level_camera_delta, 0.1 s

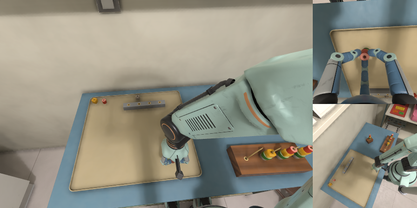R 66 572 175, 3 100 -5, -89 5 45, 19, tips 0 -19 146, 15 8 147, -15 8 147. Base. Camera 1469, 0 79 62, 100 0 0

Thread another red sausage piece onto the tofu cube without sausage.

R546483521500500499485t500502499i494497497m506497498 B500500500
